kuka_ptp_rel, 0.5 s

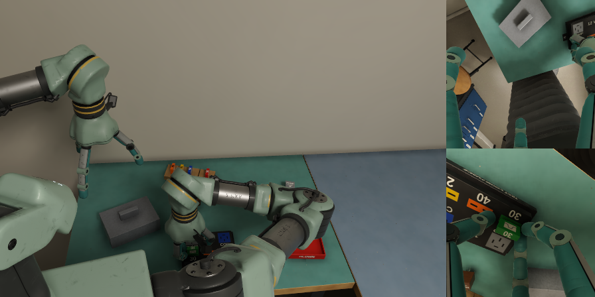R joints 56 56 -66 135 -152 125 130, 348 -253 46, 1 -2 -100, 18 98 -2, 27, tips 0 -45 147, 9 5 147, -9 5 147. L joints 109 0 -85 82 -113 121 -47, 445 -86 293, 0 0 -100, 0 -100 0, 142, tips 0 82 147, 71 -41 147, -71 -41 147. Torso joints 359. Camera -220 -122 903, 71 -26 -66, -30 -95 6

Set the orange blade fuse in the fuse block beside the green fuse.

R: PTP_REL {A1 8.71, A2 -0.73, A3 0.19, A4 -3.72, A5 5.78, A6 3.25, A7 -9.77}
R: GRIP(27.5)
L: PTP_REL {A1 -0.02, A2 0.01, A3 -0.02, A4 -0.06, A5 0.00, A6 -0.01, A7 -0.06}
